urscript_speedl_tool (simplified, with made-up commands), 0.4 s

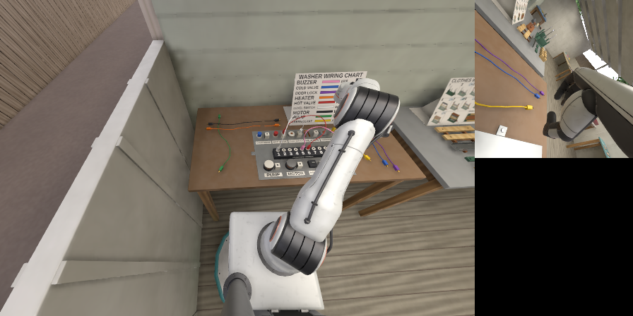R 673 617 519, 24 88 -41, 95 -30 -11, 21, tips 24 37 154, 24 96 156, 9 61 105, -14 57 94, -30 55 84. Base. Head 0 56. Camera 751, 0 83 55, 100 0 0

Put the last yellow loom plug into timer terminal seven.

speedl(in_tool([-0.036, 0.082, 0.093, -0.09, -0.56, -0.89]), a=5)
rq_move(216)
set_thumb([0.000, 0.000, 0.000])
set_index([0.000, 0.000, 0.000])
set_middle([0.000, 0.000, 0.000])
set_ring([0.000, 0.000, 0.000])
set_little([0.000, 0.000, 0.000])
set_base([0.000, 0.000, 0.000])
set_head([0.00, 0.00])
